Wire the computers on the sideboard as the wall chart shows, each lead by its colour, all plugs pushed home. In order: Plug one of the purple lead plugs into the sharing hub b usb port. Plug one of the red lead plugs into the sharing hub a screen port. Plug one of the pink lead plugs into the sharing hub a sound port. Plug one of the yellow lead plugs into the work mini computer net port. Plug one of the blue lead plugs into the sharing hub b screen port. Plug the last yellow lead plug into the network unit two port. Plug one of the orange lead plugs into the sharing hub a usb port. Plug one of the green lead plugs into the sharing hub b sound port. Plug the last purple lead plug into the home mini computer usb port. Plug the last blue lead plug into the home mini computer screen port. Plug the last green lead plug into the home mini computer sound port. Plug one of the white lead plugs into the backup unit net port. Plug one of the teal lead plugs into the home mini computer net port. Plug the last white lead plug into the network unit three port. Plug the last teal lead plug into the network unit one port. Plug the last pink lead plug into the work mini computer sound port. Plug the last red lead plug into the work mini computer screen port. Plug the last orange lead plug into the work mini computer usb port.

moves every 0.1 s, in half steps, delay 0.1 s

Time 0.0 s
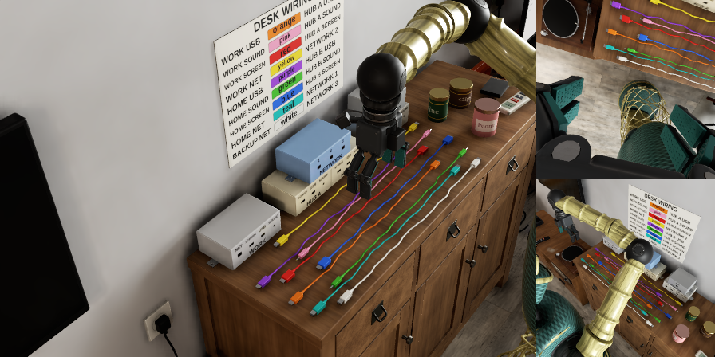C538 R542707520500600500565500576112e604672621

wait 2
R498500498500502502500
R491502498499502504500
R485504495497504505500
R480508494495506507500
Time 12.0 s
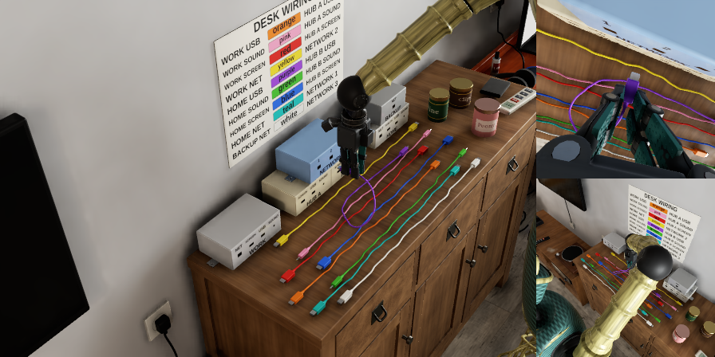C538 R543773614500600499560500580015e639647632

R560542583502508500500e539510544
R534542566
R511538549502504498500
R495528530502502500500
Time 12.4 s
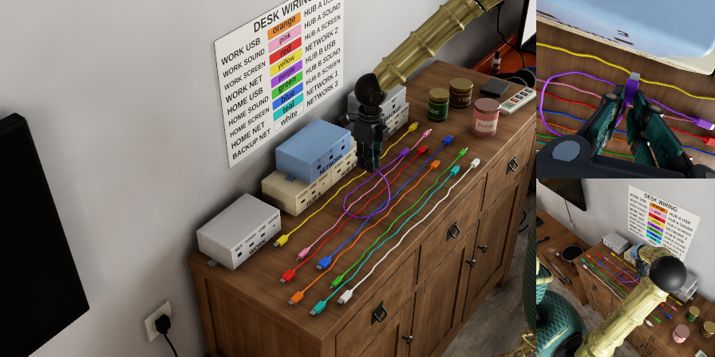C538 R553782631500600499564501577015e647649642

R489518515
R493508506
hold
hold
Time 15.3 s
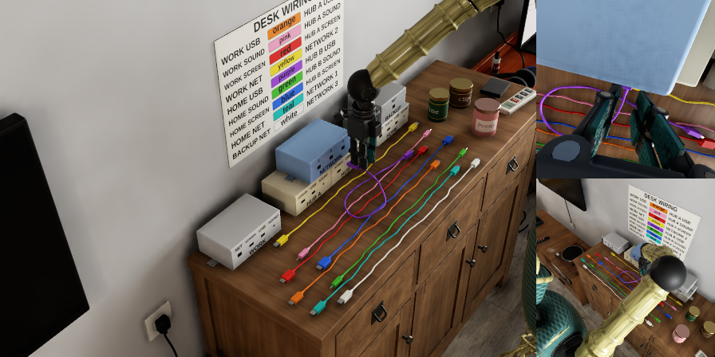C538 R551779634501600499569500573025e647650642

R552490519500562500500e531464473
R548500530500570500500e522466468
R547502536500574500500e516468463
R547502536500576498525e512470462
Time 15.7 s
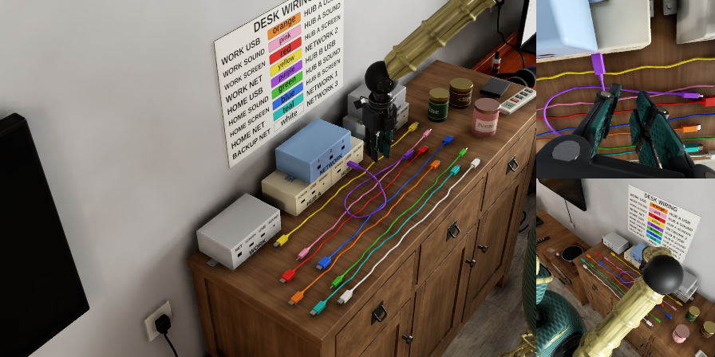C538 R562777637500600499593501537025e654641636

R549500536500576498500e510472461
R549500536500574500500e508474461
R547502536502574500500e503476460
R547502534502574498500
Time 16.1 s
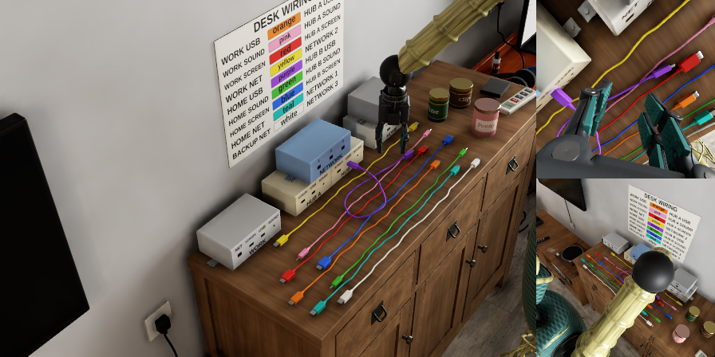C538 R572777645500600499598500480050e657635628

R544502533500570498500
R538500530500560500500
R530500522500544500500
R517500512502528500500
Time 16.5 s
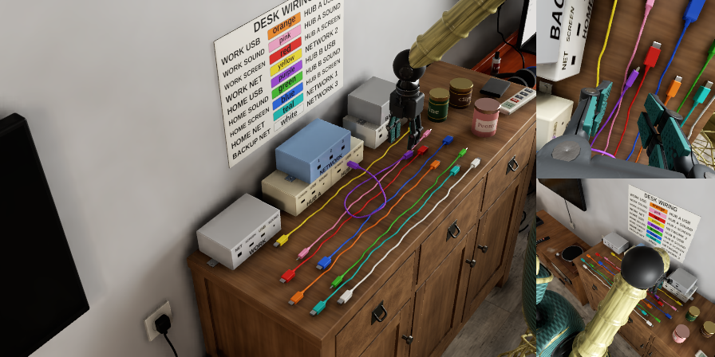C538 R582778653500600499575499434050e656631620

R507500505502514500500
hold
hold
R498514500500500498478e492508512
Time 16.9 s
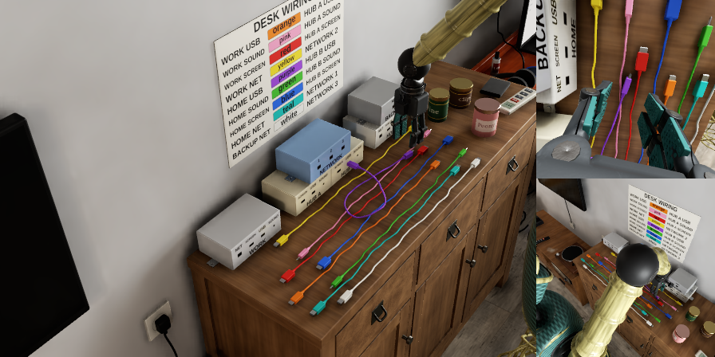C538 R584778654500600499565500424050e656630617

R494530499
R490546500
R490554500500502500500
R494548499
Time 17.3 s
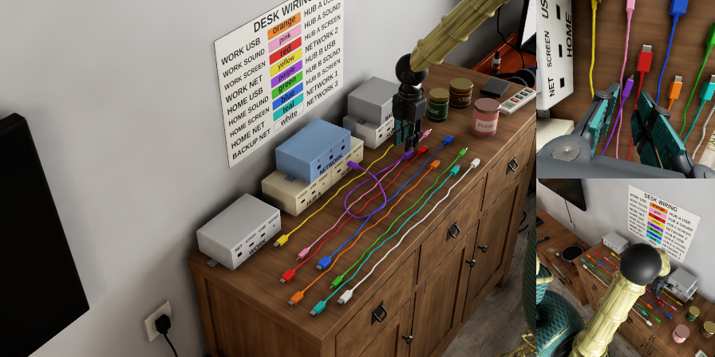C538 R583784655501600499565499424028e651633620

R496536499
R498522498
R500514498
R500508500
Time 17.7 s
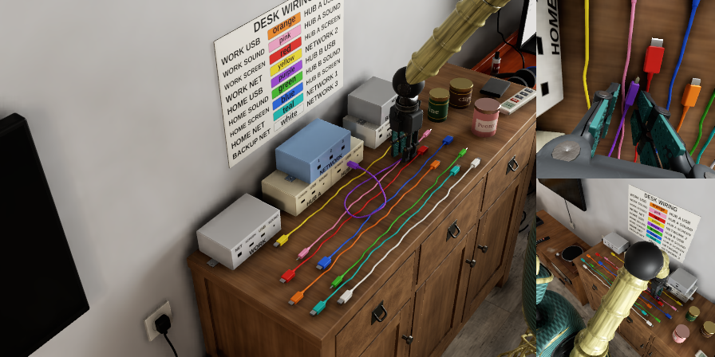C538 R582792655501600499564499423028e645637622

hold
hold
R502498500500500500472
hold
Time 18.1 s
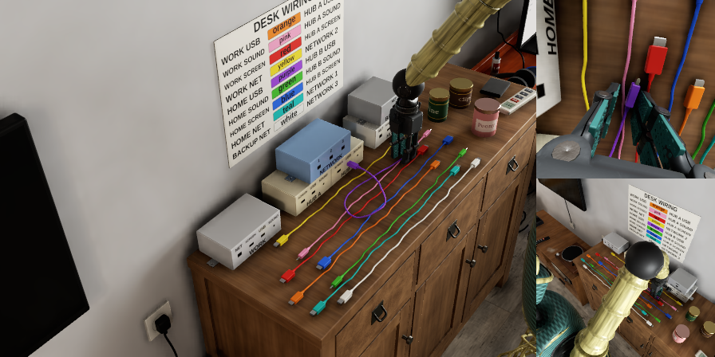C538 R582793655500600499564499423028e644638623

hold
hold
hold
hold
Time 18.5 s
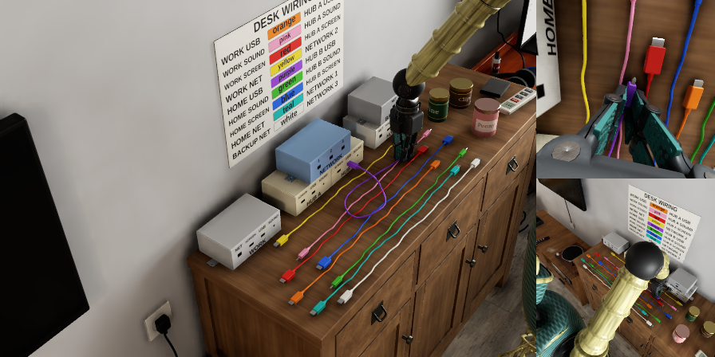C538 R582793655501600499564499423010e645638623

R499494513500496500500
R498488527500490500500
R500492543500486500500e523510538
R499498551500484500500
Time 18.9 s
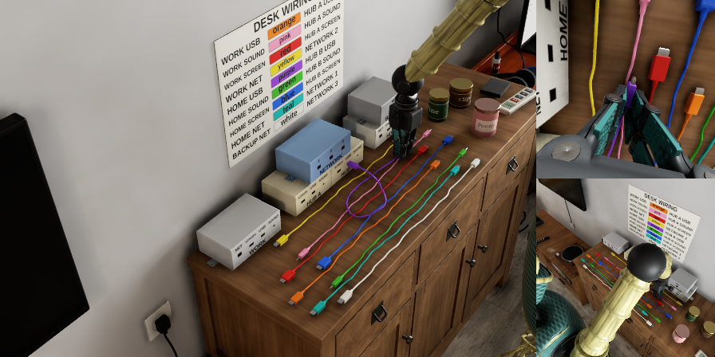C538 R582792659501600499568499426010e646638625

R499506548500486500500
R498510535500488500517
R500508516
R499502504
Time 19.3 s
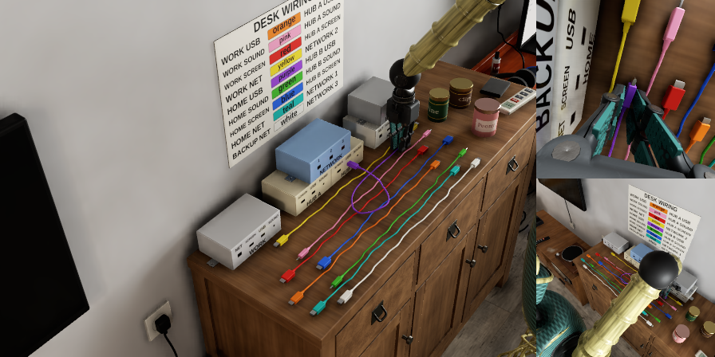C538 R582793668500600498575498433024e650642634

hold
R500498498
R505492495
R510486491
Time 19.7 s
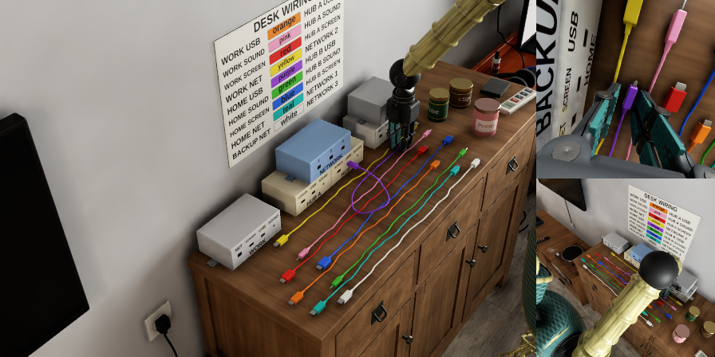C538 R582793668500600499575499433027e650642634

R511486487
R513490487
R512496489
R510498491
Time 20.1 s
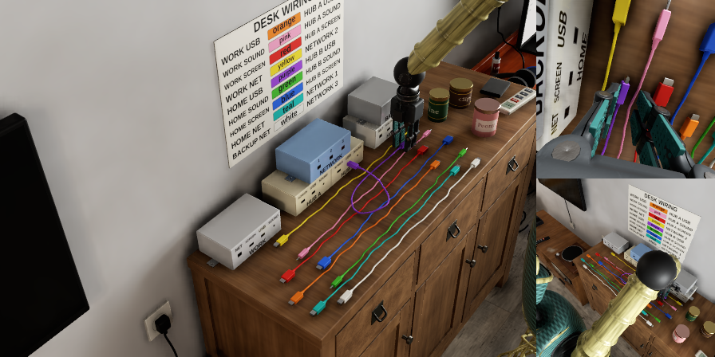C538 R585791665500600499575499433027e652640632

R510500490
R512498489500500500523
R516488490500498500500
R523474491
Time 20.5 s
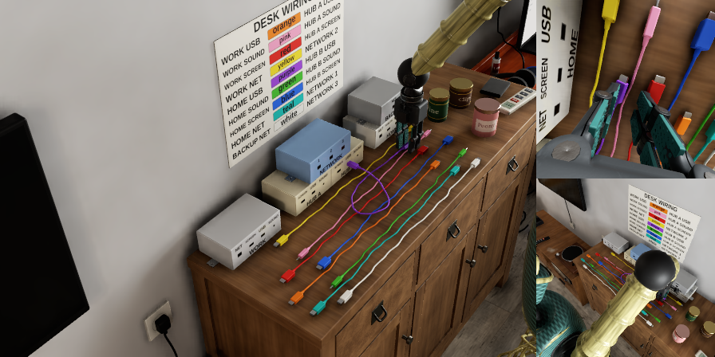C538 R587790663500600499575499434035e653638630

R530460489500498500500e546474485
R534452486e553470482
R532456487500498500500
R524468490
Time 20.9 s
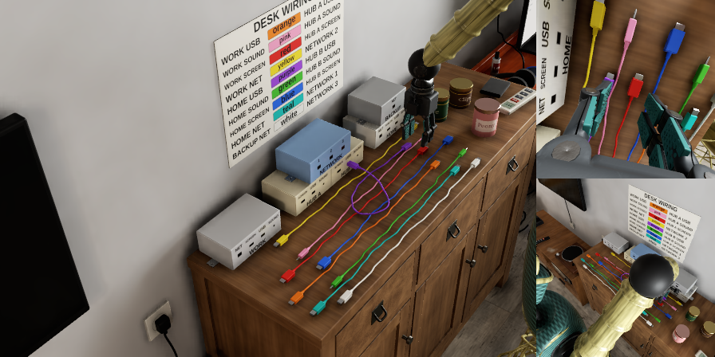C538 R594781661500600499576500435050e662633627

R513482495
hold
hold
hold
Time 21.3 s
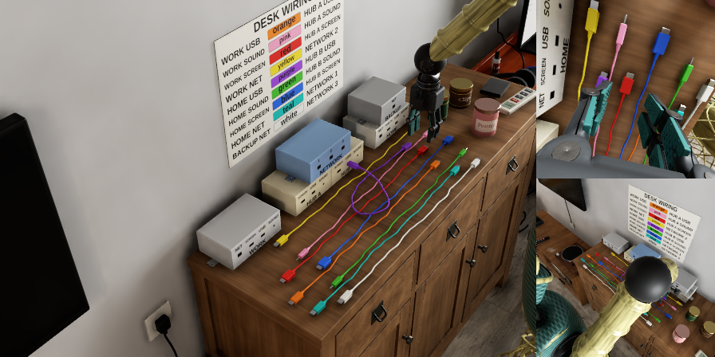C538 R596778660500600499576500435050e667630624

R497514497500500500482
R495530495
R492546494500502498500
R490552494500504500500
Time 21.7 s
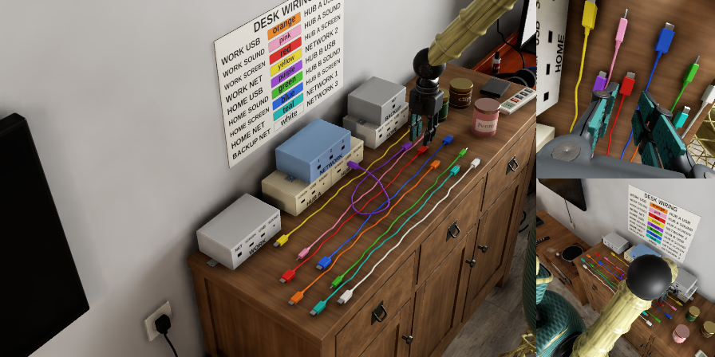C538 R596783659500600499576499435032e664631625

R494548493e467522518
R497538497e477518516
R500524498500500500500e484512510
R500514498
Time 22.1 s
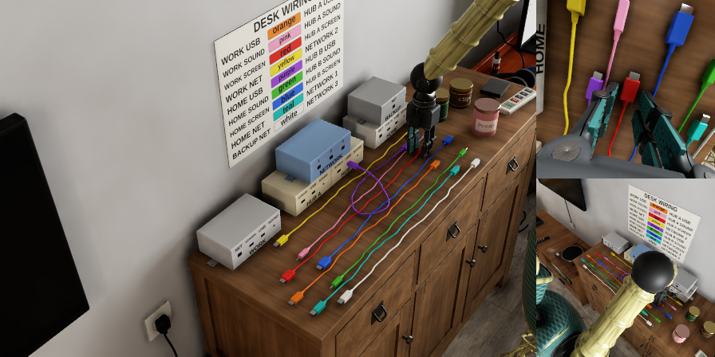C538 R595792659500600499575499434032e657636628

R500506498
R500502500
hold
R500500500500500500468
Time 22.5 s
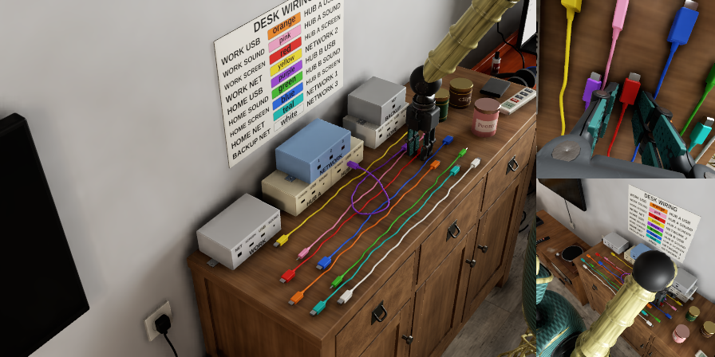C538 R595794658500600499575499434032e655637629

hold
hold
R498498500
hold
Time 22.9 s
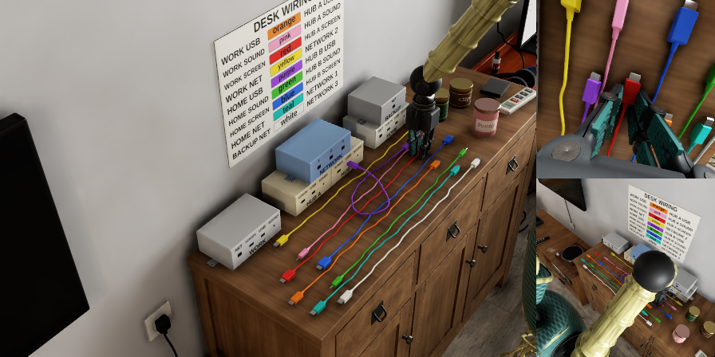C538 R594794658501600498575499434019e655637629

hold
hold
R500490500
R500478498500498500500
R501462487500486500500
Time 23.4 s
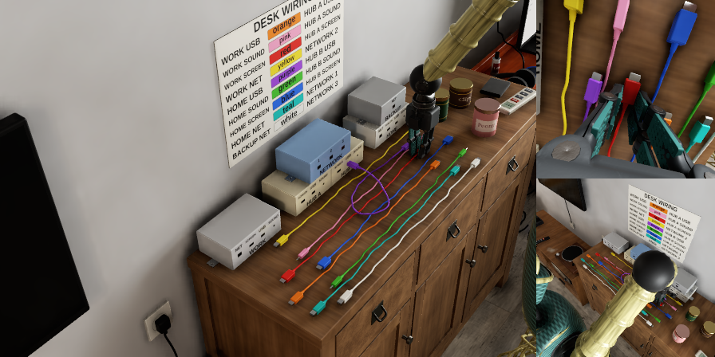C538 R594792659500600499575499434019e656636629

R501452477500474500500
R502448465500456500500e554478494
R503450452500440500500e564482502
R502450446500432500500e565486506
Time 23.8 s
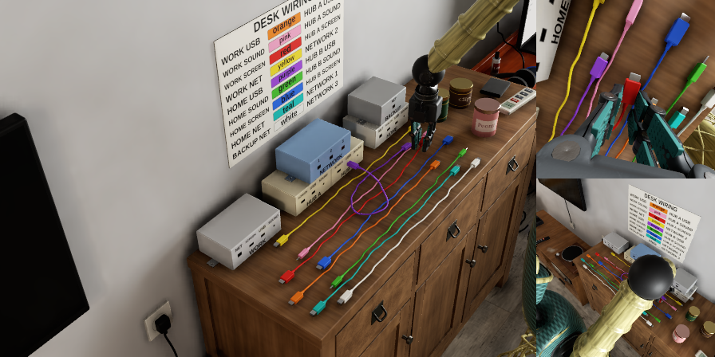C538 R595782652500600499590499456019e664632626

R501450442500430500500e566490512
R503452440500428500500e565496516
R503454442500426498500e562500521
R501454440498428498500
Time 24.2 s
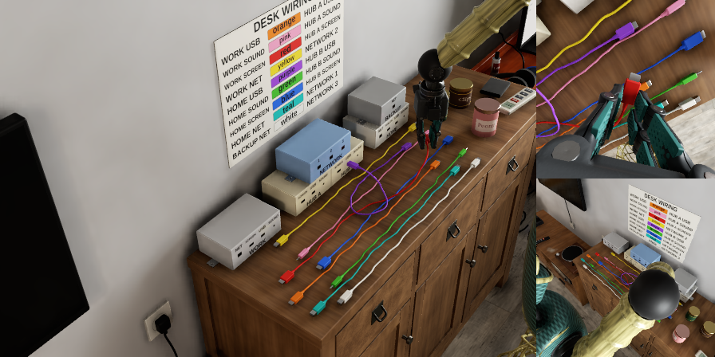C538 R595771640500600500600500508019e678629627

R496456437498432500500
R487464427498442500500
R475472416498454500500e495502503
R452484404500468500500e459500489
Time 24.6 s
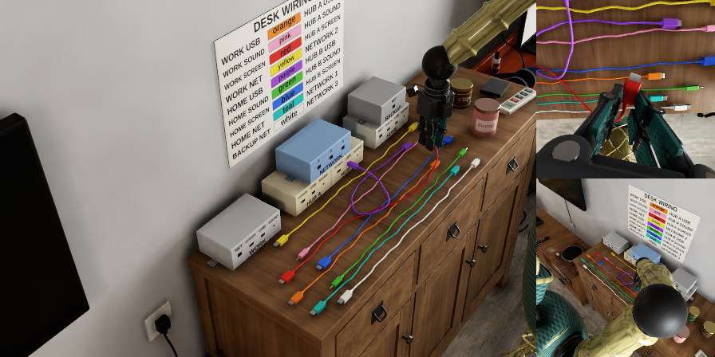C538 R594762625500600500585500553019e687629630

R434496400498480498500e427498476
R417502404498488498500e409502469
R404502413498490500500e401508471
R395508427498490502500e396516475
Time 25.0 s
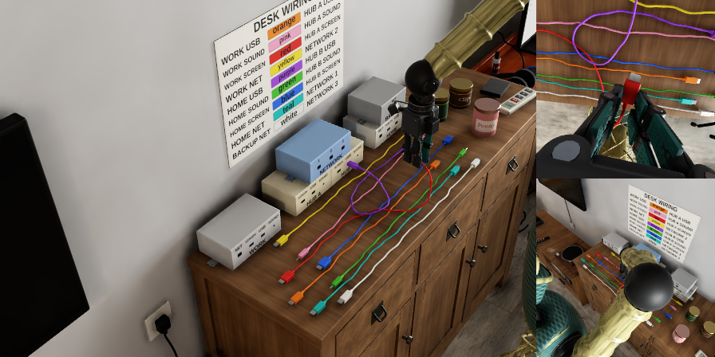C538 R579761605501600500575499566019e673629624

R388518441498490502500e390524478
R383532455498492502500e385536483
R381544465498492502500
R382552476498492502500
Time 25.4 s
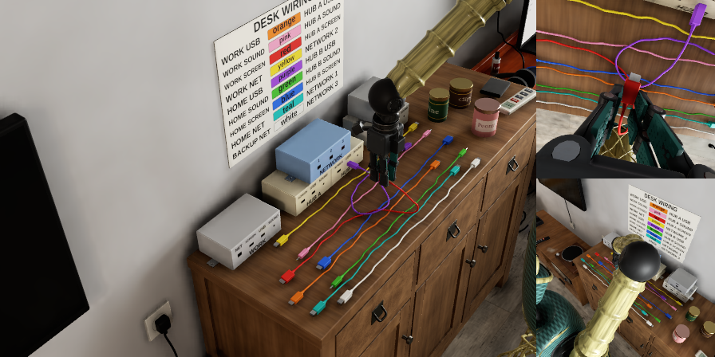C538 R555766593501600500570500571019e650634619

R383556482498494502500
R387556491500494502500e400566492
R395554499500496502500e411568498
R414550509
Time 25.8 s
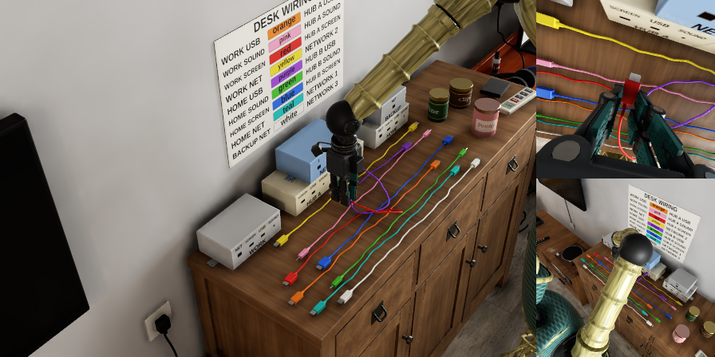C538 R530777590501600499566500576019e626647617

R436544515500498502500
R460532515
R478522513
R492510508
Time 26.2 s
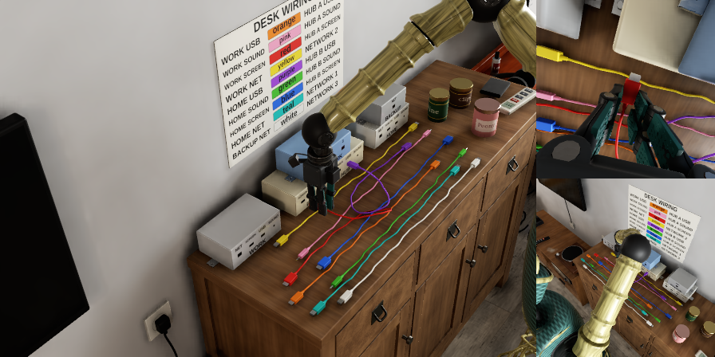C538 R518785593501600499564500577019e613658617

hold
hold
R495500503500502500500
R491502504
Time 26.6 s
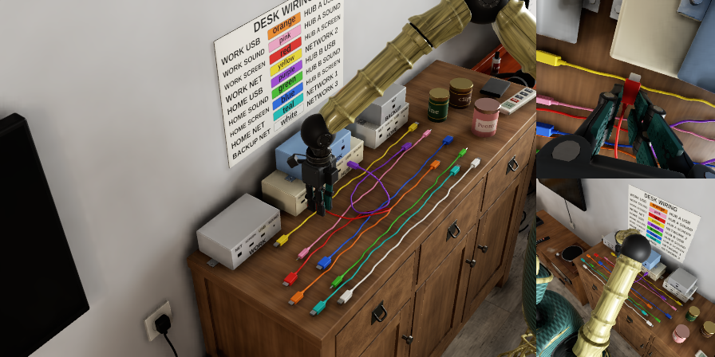C538 R517786593500600499565500576019e612659617

R491502506
R491500506
R490498509
R486500511
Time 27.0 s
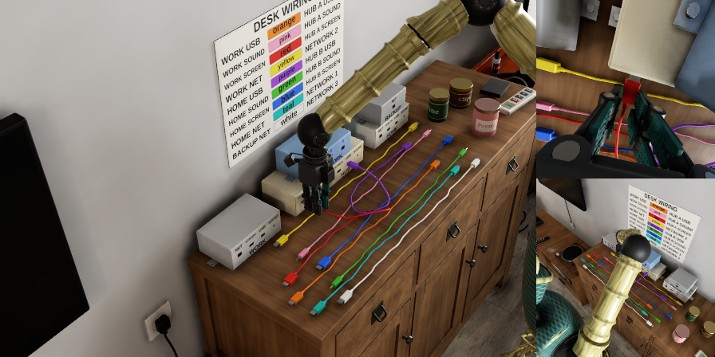C538 R515786595501600499565500576019e611660617

R483500514
R483500516
R485500514
hold
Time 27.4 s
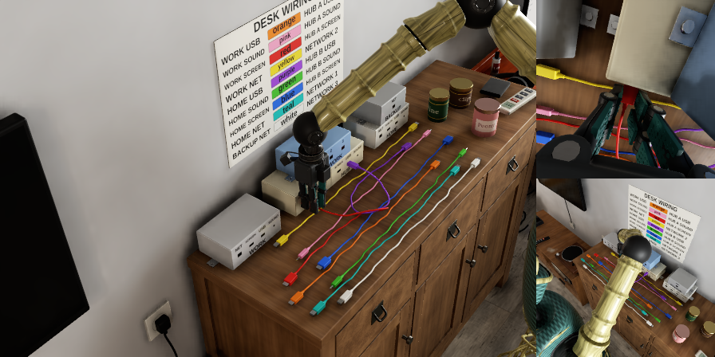C538 R513786596502600498565500576019e610662618

hold
R497500505e505498505
R500500500501500504510
R502500500
hold
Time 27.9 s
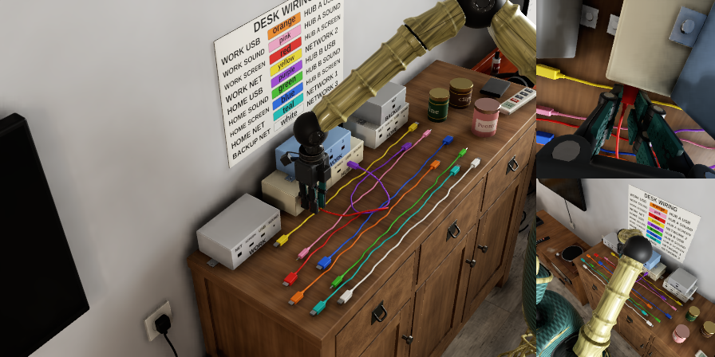C538 R513786596501600498565501576019e611662619

hold
R500498500
R502490498
R505480497500502500500
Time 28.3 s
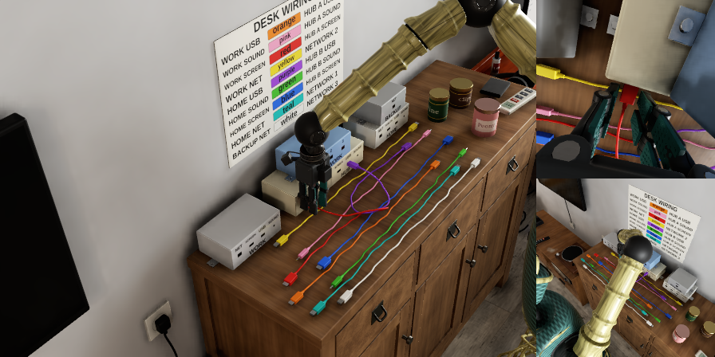C538 R513786596500600499565501576029e611661619

R519468494500504500500
R534460496500506500500
R555464514500516500500
R572476537500526500500e558454511
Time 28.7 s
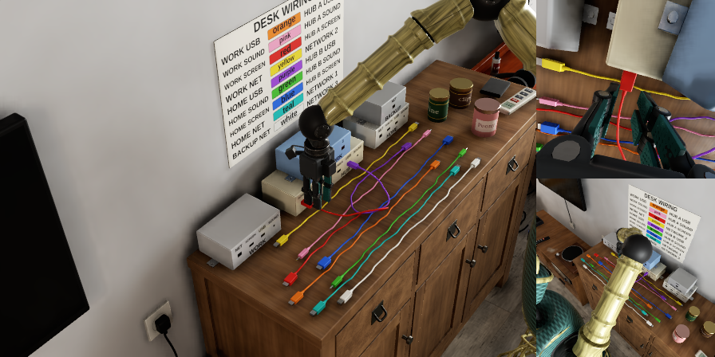C538 R517780595500600499567501574029e616656618

R580488564500536498500e564458520
R585496585500542498500e567464524
R585502593500544498500e567468524
R587502593500546498500e565470522
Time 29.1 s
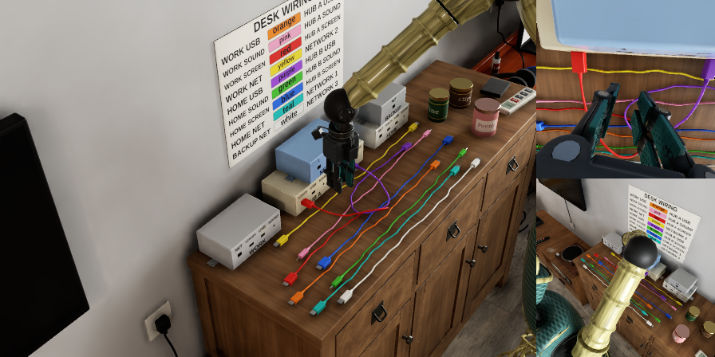C538 R534777608500600499584501555029e630646621

R587500593500546498500e564470520
R585500593502544500521e561474517
R585500593502544498500e559478515
R587502593502546498500e556480514
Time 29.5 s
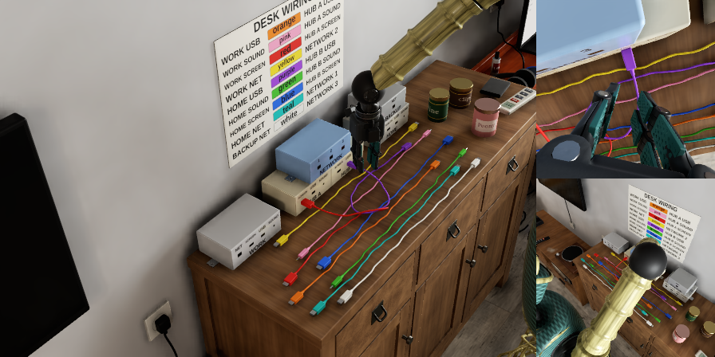C538 R553777628499600499597501524029e644640626

R587500593502546498500
R587500595502544498500
R585500593500544498500e550488513
R585500593502544500500e551490515
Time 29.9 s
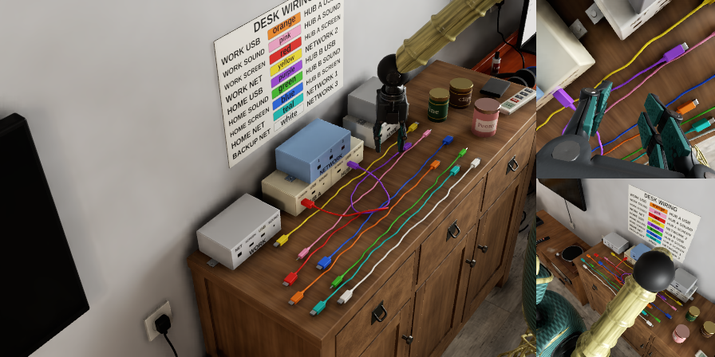C538 R572777649500600499599500489050e657636630

R585502593502546500500e546492512
R584500592502544498500e541494511
R579500587502542498500e535496510
R571500576502536498500e528498508
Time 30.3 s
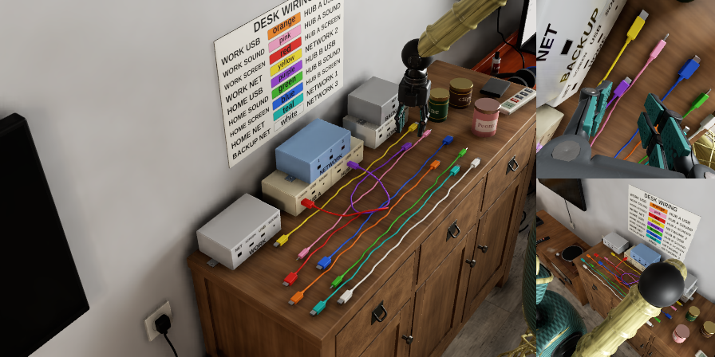C538 R591778669499600499590500456050e668635634

R552500556502526498500
R531498536502516498500
R512498518502508500500
hold
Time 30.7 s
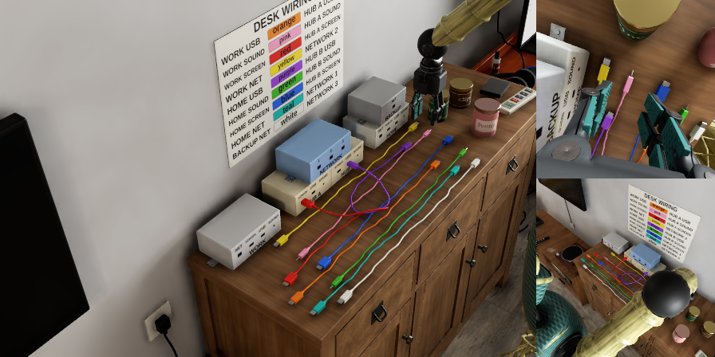C538 R603778682500600499579499439050e673635636

hold
R500500498
hold
hold
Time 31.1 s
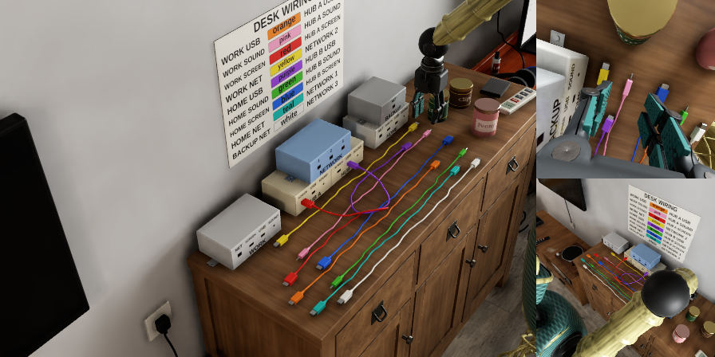C538 R603778682500600499578500438050e673635635

R497514497500502498473
R494530491
R491546488500502500500
R491552488500504500500
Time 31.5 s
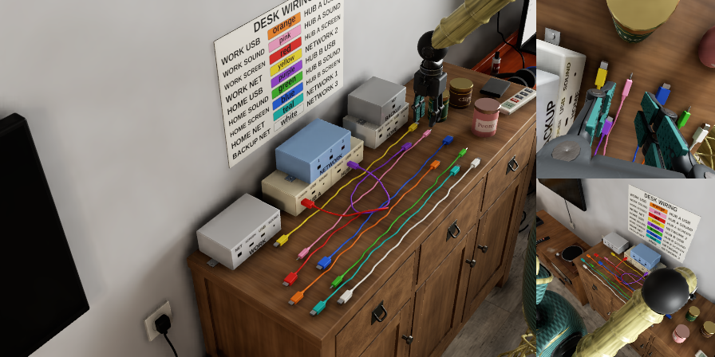C538 R603781681501600499577499437029e670636636

R493550489e469520517
R494538493
R499526496
R502516498
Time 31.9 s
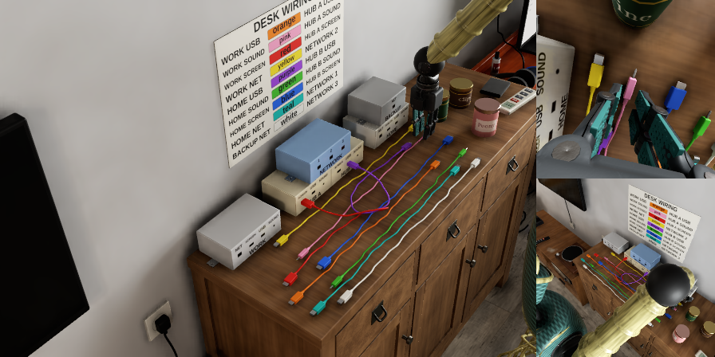C538 R601792680501600499576498435023e664640639

hold
hold
R498498500500500500477
hold
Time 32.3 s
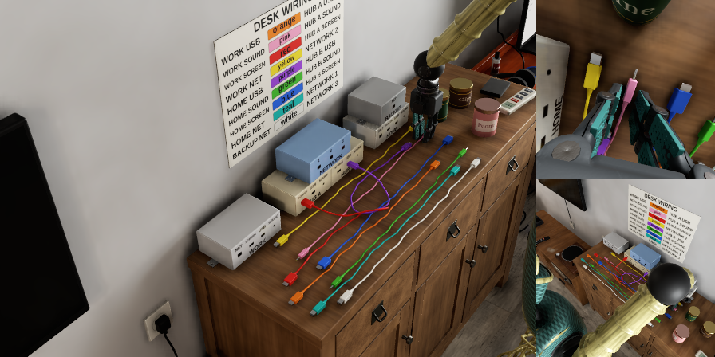C538 R601794679501600499576499435023e662641640

R500500500
hold
hold
hold
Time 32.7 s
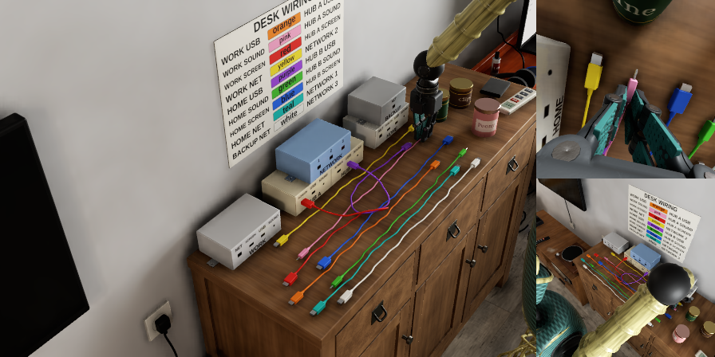C538 R601794679501600499576498435010e662641640

hold
R500490498
R499478496500498500500
R498462490500486500500
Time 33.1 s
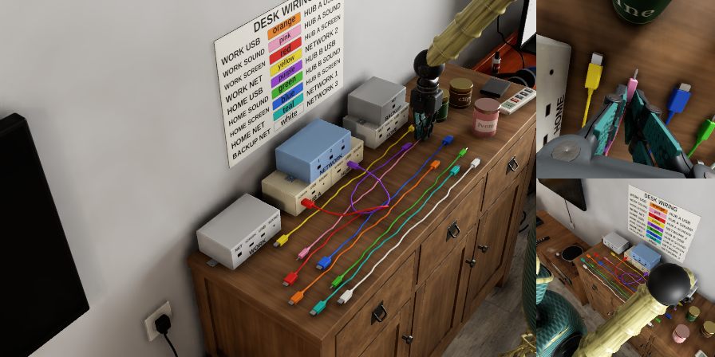C538 R601792679501600499576499436010e663641639

R498452480500472500500
R497448468500454500500e554480494
R494450456500438500500e564486502
R493452450498430500500e563490506
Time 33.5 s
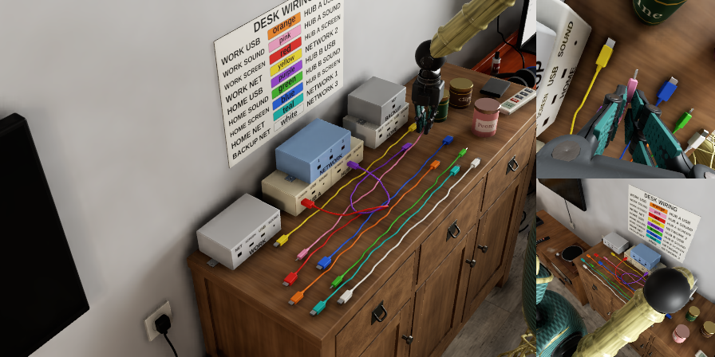C538 R600782674501600500591499458010e671636637

R492454446498426500500e562494511
R494454446500424500500e563498514
R494456446500424500500
R491458443498428500500
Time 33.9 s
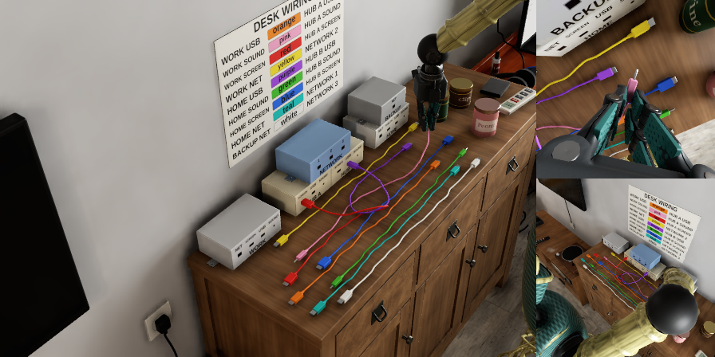C538 R599772663500600500599500514010e684635638

R487462435498434500500e542508515
R480470420498446500500e518502506
R470480406498460500500e490494492
R455488393500474500500e460488476
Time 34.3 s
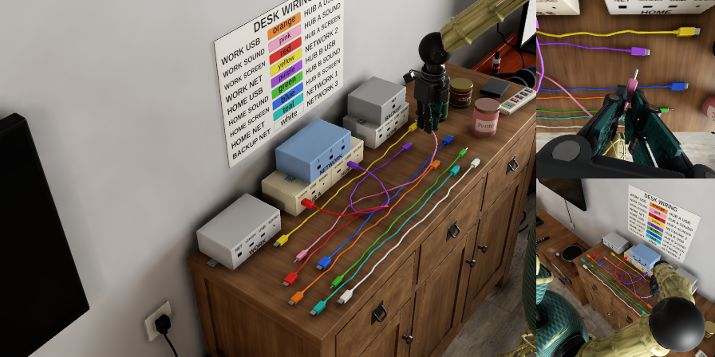C538 R596764647500600499582501557010e692635640

R441496386500484500500e437488467
R424502392498488500500
R412508403496490501500
R399518418498490500500e394510475
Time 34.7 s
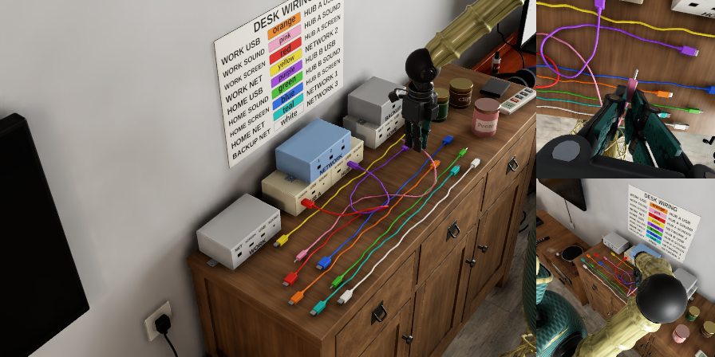C538 R582764624500600500574500567010e679632632

R392530430498490502500e385522481
R387542446498490502500e382534486
R384552459498492502500e380546486
R385556473498494502500e385554489
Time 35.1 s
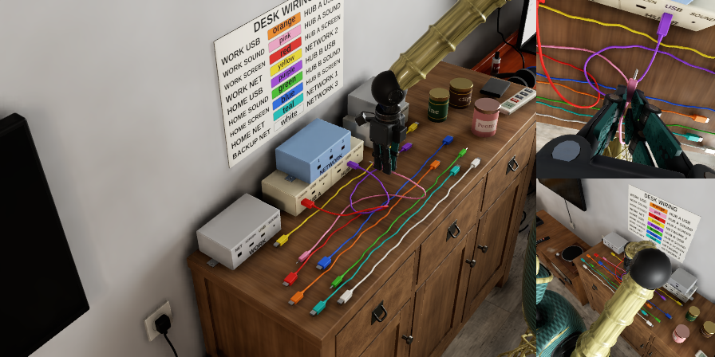C538 R559771610501600500568500573010e654636627

R394556483500494502500e398556494
R411550498500496502500e418552498
R432544509501498504500e439544502
R458532514e462530505
